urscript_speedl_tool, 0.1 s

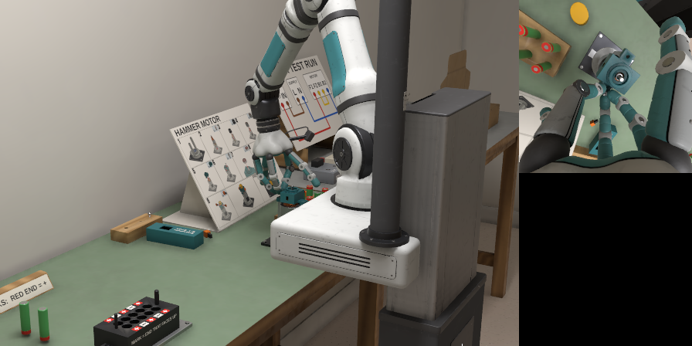R 54 605 1974, 18 98 -11, -75 6 -66, 6, tips 0 -12 146, 102 -33 138, 7 7 147, -7 8 146, -102 -33 138. Base. Camera 1594, 0 27 96, 100 0 0

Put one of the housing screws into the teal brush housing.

speedl(in_tool([-0.005, -0.002, 0.011, 0.00, 0.00, 0.00]), a=5)
rq_move(255)
set_thumb([0.000, 0.000, 0.000])
set_index([0.000, 0.000, 0.000])
set_middle([0.000, 0.000, 0.000])
set_ring([0.000, 0.000, 0.000])
set_little([0.000, 0.000, 0.000])
set_base([0.000, 0.000, 0.00])
